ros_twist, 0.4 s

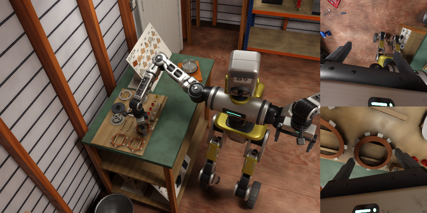R 191 -521 36, -5 6 -100, -78 -62 0, 107. L 283 288 466, 0 0 -100, 0 -100 0, 110. Base. Camera 1096 252 1527, -55 -38 -75, -47 88 -10

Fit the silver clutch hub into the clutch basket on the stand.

right_twist: {linear: {x: -0.001, y: 0.000, z: -0.012}, angular: {x: -0.01, y: 0.00, z: 0.02}}
right_gripper: {position: 0.105}
left_twist: {linear: {x: 0.000, y: 0.000, z: 0.000}, angular: {x: 0.00, y: 0.00, z: 0.00}}
left_gripper: {position: 0.110}
cmd_vel: {linear: {x: 0.000, y: 0.000}, angular: {z: 0.000}}
